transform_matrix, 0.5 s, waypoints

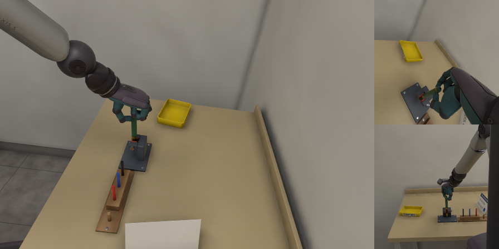R 588 126 140, 6 1 -100, 97 22 6, 3, tips 18 33 106, 18 58 109, 6 45 63, -10 42 56, -22 41 51. Camera 566 -447 582, 23 76 -61, 97 -20 12
matrix: -0.220 0.974 0.059 0.588 0.975 0.220 0.009 0.126 -0.004 0.060 -0.998 0.140; gripper: 0.003; thumb: 0.018 0.033 0.106; index: 0.018 0.058 0.109; middle: 0.006 0.045 0.063; ring: -0.010 0.042 0.056; little: -0.022 0.041 0.051

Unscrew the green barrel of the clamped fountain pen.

matrix: -0.690 0.723 0.034 0.588 0.724 0.689 0.047 0.129 0.010 0.057 -0.998 0.139; gripper: 0.000; thumb: 0.019 0.045 0.100; index: 0.022 0.042 0.099; ring: -0.010 0.044 0.056; little: -0.021 0.041 0.051
